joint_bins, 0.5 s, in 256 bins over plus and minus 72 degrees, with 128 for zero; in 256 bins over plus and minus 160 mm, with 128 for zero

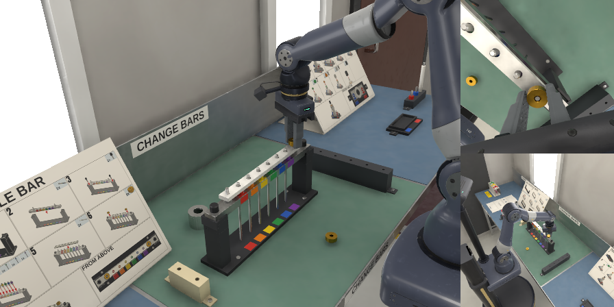R joints 3 25 90 0 64 113, 483 -25 183, 1 0 -100, 90 -44 1, 27. Torso joints 530. Base. Camera -71 863 712, 58 -67 -47, -77 -63 -6

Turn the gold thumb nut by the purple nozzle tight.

128 128 128 128 128 130 92 128 128 128 128
